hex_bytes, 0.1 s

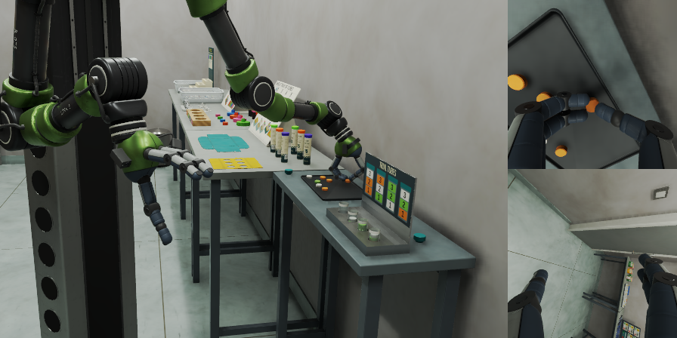R -106 254 732, 65 54 -54, 42 -84 -34, 126, tips 0 -75 146, 12 74 147, -12 74 147. L 332 467 1633, 6 100 -3, 89 -7 -45, 7, tips 0 12 129, 12 -12 131, -12 -13 130. Base. Camera 484, 1 26 97, 100 -3 0

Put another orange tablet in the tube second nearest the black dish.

80080080080080080000080080080080080080080080080070481E7DA8017FD80EFFF800800800800800800800800800800800800
